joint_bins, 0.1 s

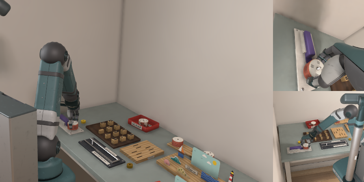R joints -35 15 125 4 0, 458 295 839, 0 0 -100, 82 57 0, 48, tips 16 14 124, 21 78 125, 4 78 125. Torso joints 492. Camera -602 -905 1589, 76 57 -33, 62 -78 8

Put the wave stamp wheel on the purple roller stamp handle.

128 128 128 128 128 90 127 126 129 128 128 128 128 129 128 128
